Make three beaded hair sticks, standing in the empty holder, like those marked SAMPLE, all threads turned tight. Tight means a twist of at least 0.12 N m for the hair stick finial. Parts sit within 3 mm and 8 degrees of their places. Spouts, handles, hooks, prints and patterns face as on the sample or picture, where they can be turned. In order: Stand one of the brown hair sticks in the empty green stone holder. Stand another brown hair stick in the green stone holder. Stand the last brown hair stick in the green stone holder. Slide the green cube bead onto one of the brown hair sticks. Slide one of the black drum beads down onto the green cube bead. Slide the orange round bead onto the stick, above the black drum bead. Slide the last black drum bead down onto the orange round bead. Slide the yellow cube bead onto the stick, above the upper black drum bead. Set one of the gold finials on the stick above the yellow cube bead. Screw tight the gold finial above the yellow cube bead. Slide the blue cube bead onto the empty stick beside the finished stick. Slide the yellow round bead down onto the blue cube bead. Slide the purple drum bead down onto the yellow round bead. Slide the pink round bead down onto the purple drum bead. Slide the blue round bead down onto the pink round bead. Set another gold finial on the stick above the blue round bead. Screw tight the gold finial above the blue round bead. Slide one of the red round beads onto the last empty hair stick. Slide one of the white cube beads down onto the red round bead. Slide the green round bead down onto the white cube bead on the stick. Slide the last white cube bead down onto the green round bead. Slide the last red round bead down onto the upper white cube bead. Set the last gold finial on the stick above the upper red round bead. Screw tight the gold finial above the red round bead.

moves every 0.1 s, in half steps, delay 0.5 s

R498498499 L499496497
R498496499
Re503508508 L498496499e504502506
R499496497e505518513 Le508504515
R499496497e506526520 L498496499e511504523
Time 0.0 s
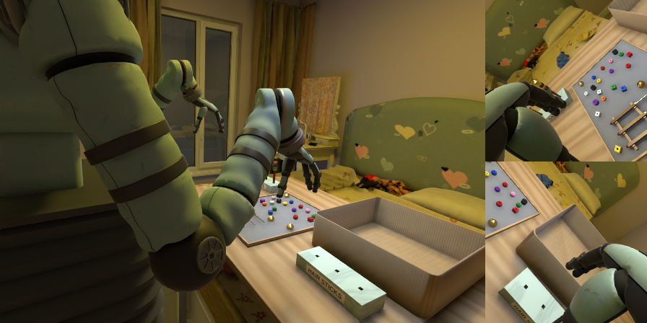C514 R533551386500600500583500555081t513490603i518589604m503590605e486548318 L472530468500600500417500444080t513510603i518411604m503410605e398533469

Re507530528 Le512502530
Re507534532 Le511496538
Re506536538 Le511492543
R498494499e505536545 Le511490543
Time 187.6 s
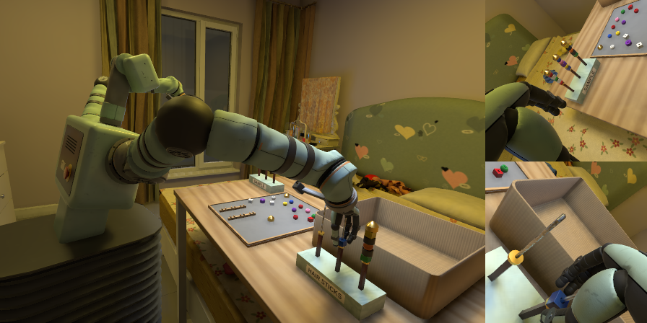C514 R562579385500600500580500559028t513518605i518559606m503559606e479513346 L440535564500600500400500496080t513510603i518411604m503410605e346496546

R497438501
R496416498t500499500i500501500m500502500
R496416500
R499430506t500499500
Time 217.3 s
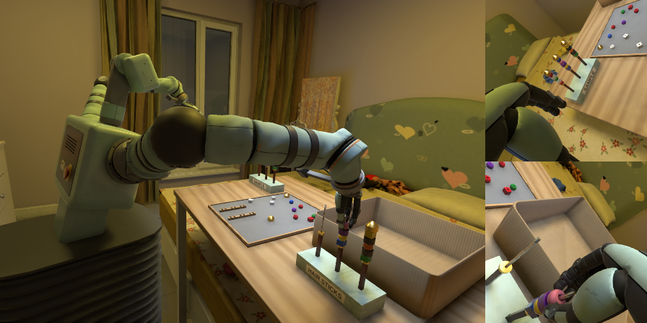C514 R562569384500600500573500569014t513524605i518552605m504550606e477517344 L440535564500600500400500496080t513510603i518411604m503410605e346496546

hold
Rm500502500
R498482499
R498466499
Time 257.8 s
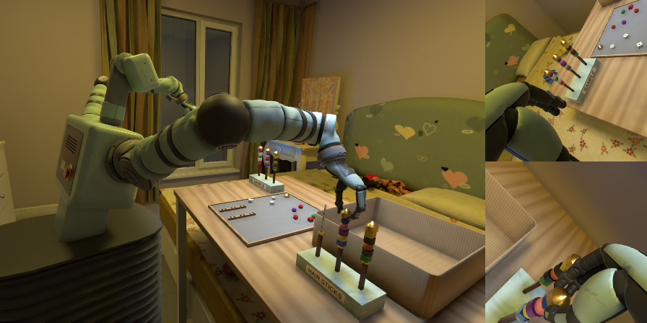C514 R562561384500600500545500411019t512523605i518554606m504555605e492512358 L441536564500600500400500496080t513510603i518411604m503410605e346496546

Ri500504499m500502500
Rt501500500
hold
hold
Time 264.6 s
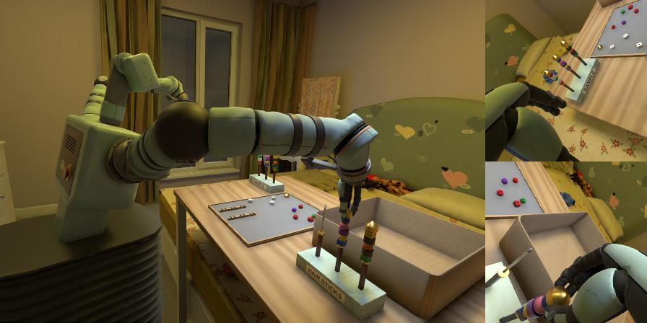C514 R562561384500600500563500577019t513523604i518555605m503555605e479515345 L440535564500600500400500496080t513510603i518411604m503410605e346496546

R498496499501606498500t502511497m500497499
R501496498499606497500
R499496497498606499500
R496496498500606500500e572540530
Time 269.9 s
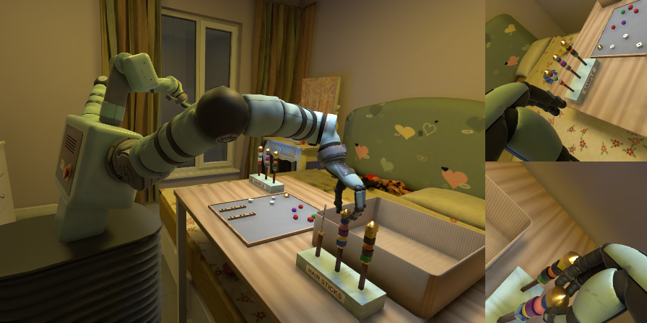C514 R562561383500600500543500410024t512521605i518558606m503557605e491509360 L440535564500600500400500496080t513510603i518411604m503410605e346496546

R498496499500456500500m501500500
R498496499500410500500
R493494497501396498500e431466467
R493494497503394499500e441490461
R496498498502394501500e454506463
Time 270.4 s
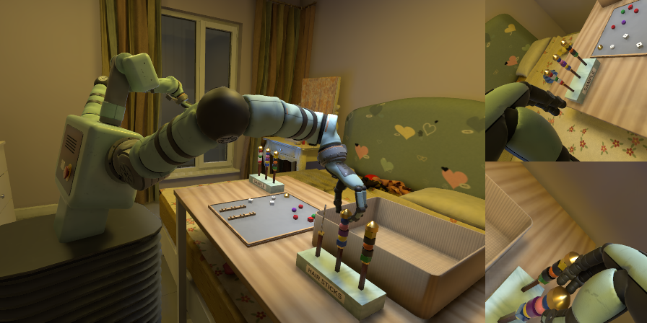C514 R562561383500600500543500410030t513518605i518561606m503561605e491509360 L440535564500600500400500496080t513510603i518411604m503410605e346496546

R499498497500394500500
R499496497500396500500
R498496499500396500500
R498496499500394500500
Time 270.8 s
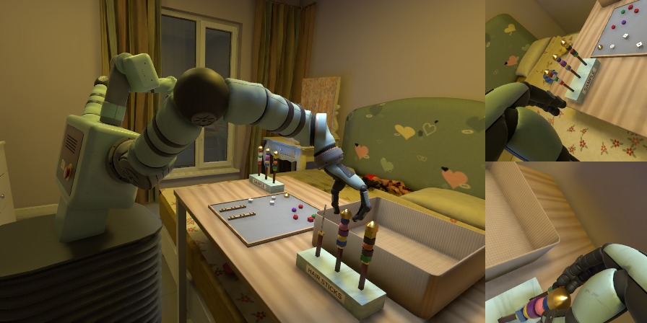C514 R562562384500600500583500444030t513518605i517561606m504561605e481502356 L440536564500600500400500496080t513510603i518411604m503410605e346496546

R497496501501400498500t500503500i500495499m500497500
R498496504501438498500t500505500i500493499m500495500
R499494502501478498500t500505500
Rt500505500i500496500m500495500
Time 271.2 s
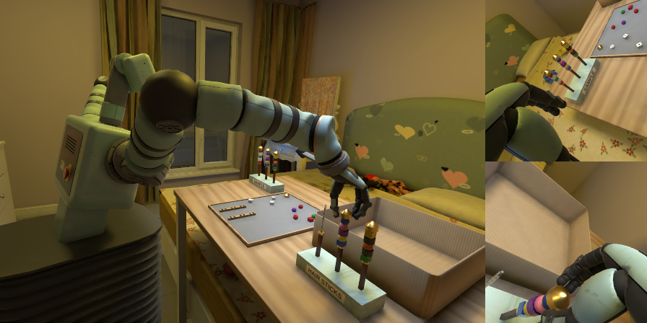C514 R561562383499600500598501521030t513518605i517561606m504561605e473506347 L440536564500600500400500496080t513510603i518411604m503410605e346496546

Rt500501500i501500500m499500500
R496496500t500505498i500497499m500500499
Rt501509497i500495498m500499499
Rt501511497i499493498m500497499
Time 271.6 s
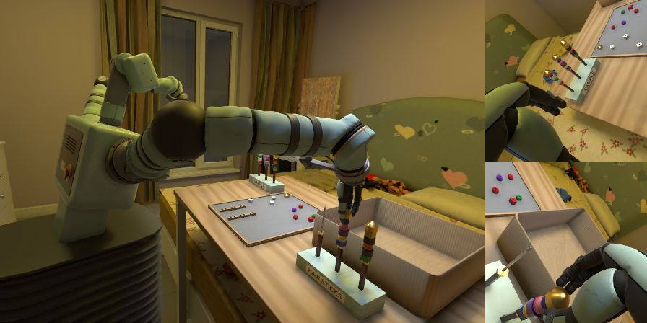C514 R562562383500600500564500576025t513520605i517557605m504558605e478515345 L441535564500600500400500496080t513510603i518411604m503410605e346496546

R498496499500508500500t501509498
R498496499499544502500t501509498i499493498
R496496498499584502500e472464502
R496496498498602499500
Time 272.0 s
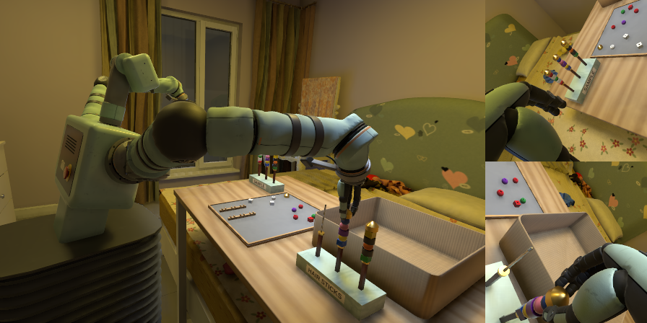C514 R562561383501600500563499578021t513522605i518556605m503556605e478515345 L440535564500600500400500496080t513510603i518411604m503410605e346496546

R497496501499604497500
R499496502501604498500e511456536
R499496502501604498500
R501496498501606498500
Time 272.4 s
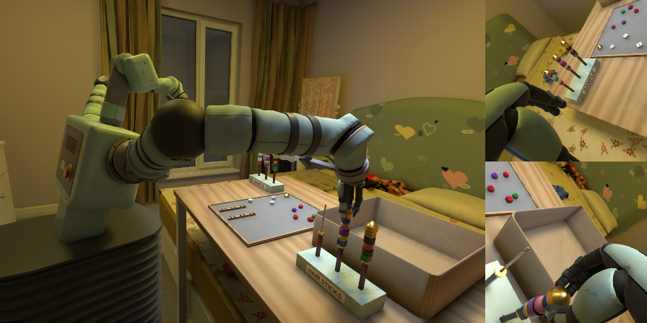C514 R562562383500600500574500567019t513524604i517555605m503555605e476514345 L441535564500600500400500496080t513510603i518411604m503410605e346496546

R499496497501606498500
R496496498501606498500
R496496498501598498500t501507499i500495499e575556524
R497496496500562500500t500502500i500498500m500499500
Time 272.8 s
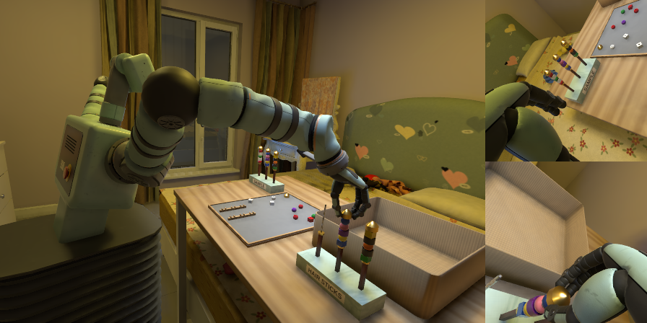C514 R562562384499600499600501496019t513523604i517555605m503555605e474502350 L440535564500600500400500496080t513510603i518411604m503410605e346496546

Rt500499500i500501500m500501500
Rm500502500
Rt500499500i500502500m500502500
Rt501498500i500503500m500503500
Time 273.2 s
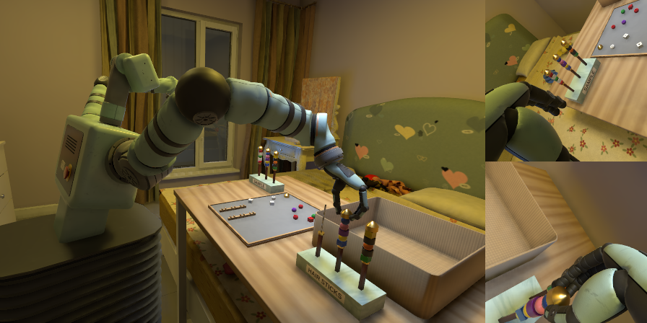C514 R562562384500600500567500425019t512523604i517555605m503555605e485503359 L440536564500600500400500496080t513510603i518411604m503410605e346496546

Rt501497500i500503500m500503500
Rm500503500
Rt500498500
Ri500501500
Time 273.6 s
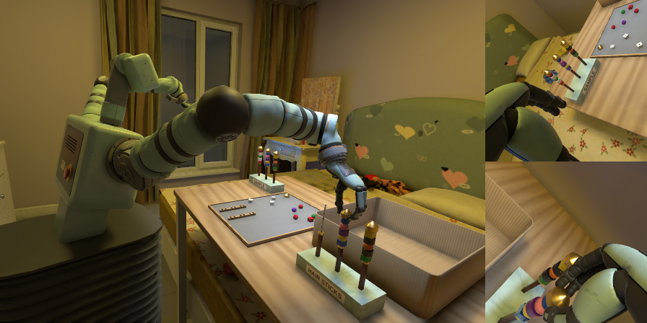C514 R562561383500600500544500410022t512522604i517556605m503556605e491509360 L440535564500600500400500496080t513510603i518411604m503410605e346496546

Rt500499500m500501500
Ri500501500
hold
hold
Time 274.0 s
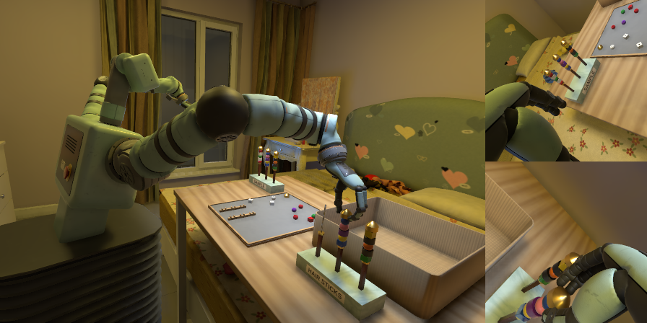C514 R562562383500600500544500410028t513519604i517560605m503560605e491509360 L440536564500600500400500496080t513510603i518411604m503410605e346496546

R496498498500456500500
R496498498500412500500
R495494497501398498500
R495494497501396498500
R496496498500396500500
R500498500500396500500
R500498500502396501500
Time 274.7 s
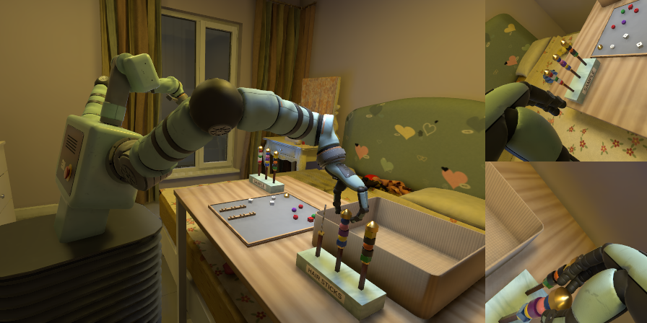C514 R562562383500600500563500423030t513518604i518561605m503561605e488506359 L441536564500600500400500496080t513510603i518411604m503410605e346496546

R498496499500396500500
R498496499500396500500
R497496501500402500500t500503500i500498500m500498500
R498494504501438498500t500505500i500496500m500496500
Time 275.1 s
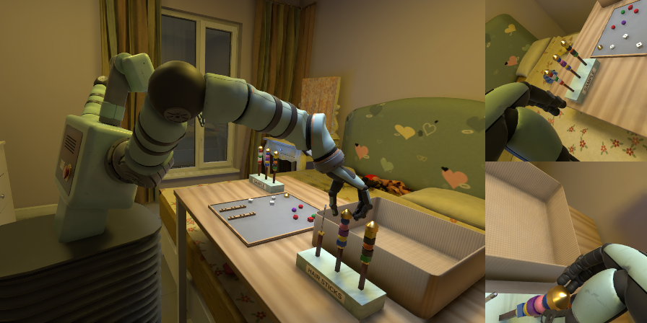C514 R561562383500600499600500491030t513518604i518561605m503561605e475501352 L440535564500600500400500496080t513510603i518411604m503410605e346496546

R497494501501478498500t500505500i500496500m500496500
Rt500504500i500496500m500496500
Rt500504500i500496500m500496500
Rt500499500i500501500m500496500
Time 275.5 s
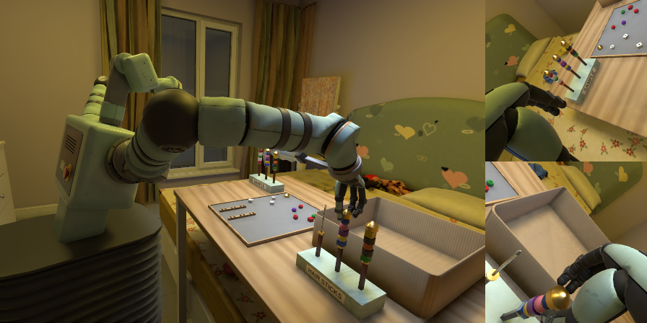C514 R562562383499600500577501563030t513518604i518561605m503561605e475511345 L440535564500600500400500496080t513510603i518411604m503410605e346496546

Rt500503499i500499500m501500500
Rt501508498i500496499m500500499
R497496501500508500500t501509498i500495499
R497498501498544499500t500507498m500498499e484488497
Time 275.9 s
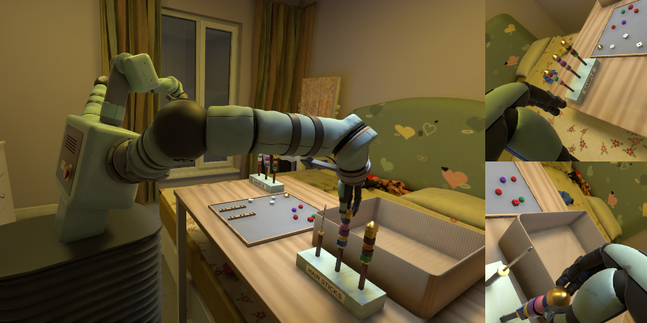C514 R562562383500600500564500577022t513522605i518557605m503556605e478515345 L440535564500600500400500496080t513510603i518411604m503410605e346496546

R498498499498584499500i500495499
R496496498500600500500t501507499i500494499m500497500
R497496501501604498500t502508498
R499496502501604498500t502509498i499493498m500496499
R500498500501604498500t502510498e530476539
